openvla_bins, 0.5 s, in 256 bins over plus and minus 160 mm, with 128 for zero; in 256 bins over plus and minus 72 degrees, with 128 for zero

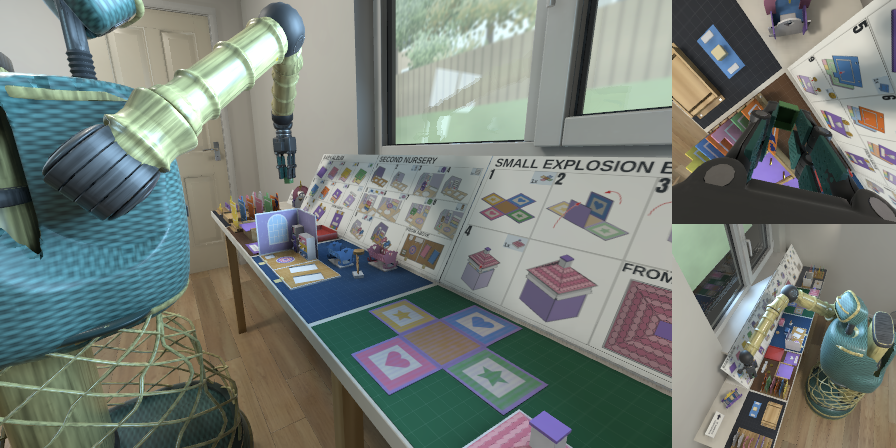R -201 -206 1301, 5 97 24, 91 6 -41, 26. Camera 304, -5 -97 -24

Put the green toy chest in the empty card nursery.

219 140 63 129 147 133 47
